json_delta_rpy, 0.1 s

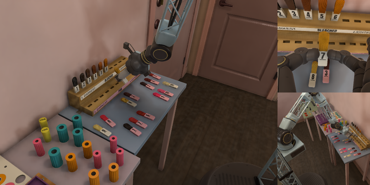R 799 -123 924, 64 -27 -72, -36 -93 4, 15, tips 0 -21 158, 30 103 173, 0 17 160, -30 95 176. Camera 582 703 1464, 13 -79 -60, -98 -19 5

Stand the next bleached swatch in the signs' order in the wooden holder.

{"arm": {"position": {"x": 8.4, "y": -12.1, "z": 4.2}, "rotation": {"roll": -1.4, "pitch": -3.7, "yaw": 0.6}, "grip": 0.00, "index": {"index_x": 0.0, "index_y": -1.2, "index_z": 0.3}}}
